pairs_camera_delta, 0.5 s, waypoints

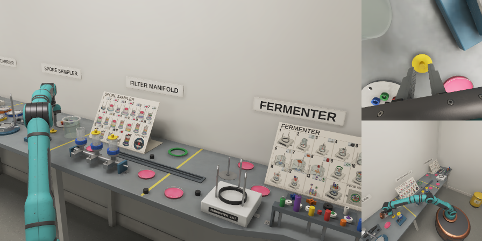R -810 25 1960, -3 94 33, -78 18 -60, 25. Base. Camera 745, 3 -94 -33

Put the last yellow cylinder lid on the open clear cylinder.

position x=-3 y=+29 z=+12 | base forward=+0 left=+0 turn_left=+0.0
